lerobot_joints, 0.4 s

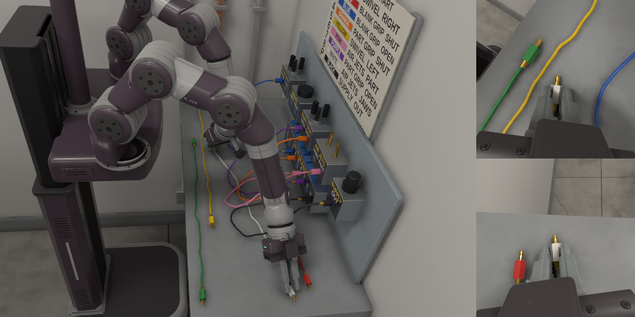R joints 17 37 58 65 -95 35 147, 456 -441 18, 15 -64 -75, -97 -24 1, 15. L joints -34 26 66 69 -23 47 165, 314 96 17, -18 46 -87, 92 38 1, 15. Torso joints 786. Base. Camera 175 -955 888, 16 74 -65, 99 -13 9
{"right_j1.pos": 16.8, "right_j2.pos": 36.6, "right_j3.pos": 57.9, "right_j4.pos": 65.0, "right_j5.pos": -94.5, "right_j6.pos": 34.8, "right_j7.pos": 147.2, "right_grip.pos": 15, "left_j1.pos": -33.6, "left_j2.pos": 25.8, "left_j3.pos": 65.6, "left_j4.pos": 68.6, "left_j5.pos": -22.5, "left_j6.pos": 47.5, "left_j7.pos": 165.4, "left_grip.pos": 15, "t1.pos": 786.4, "forward.pos": 0.0, "left.pos": 0.0, "turn_left.pos": 0.0}

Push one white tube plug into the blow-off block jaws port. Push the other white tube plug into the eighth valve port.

{"right_j1.pos": 18.7, "right_j2.pos": 25.7, "right_j3.pos": 61.5, "right_j4.pos": 72.9, "right_j5.pos": -96.7, "right_j6.pos": 32.2, "right_j7.pos": 146.9, "right_grip.pos": 0, "left_j1.pos": -33.6, "left_j2.pos": 16.7, "left_j3.pos": 66.1, "left_j4.pos": 75.1, "left_j5.pos": -22.6, "left_j6.pos": 47.6, "left_j7.pos": 163.5, "left_grip.pos": 0, "t1.pos": 786.4, "forward.pos": 0.0, "left.pos": 0.0, "turn_left.pos": 0.0}
